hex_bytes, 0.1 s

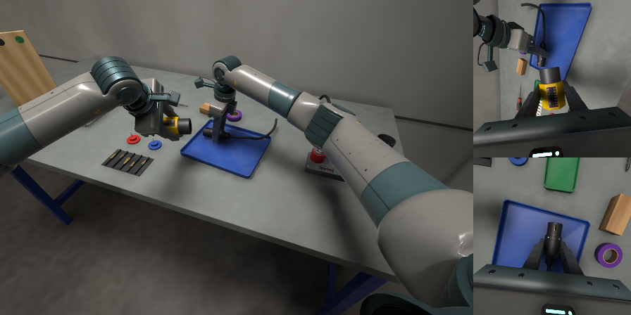R -70 542 671, -17 98 6, 33 0 94, 40. L -186 414 545, 15 83 54, 5 54 -84, 54. Camera 1386, 0 70 71, 100 0 0

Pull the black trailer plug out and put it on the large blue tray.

80080080080080080085D800800800800800800A71
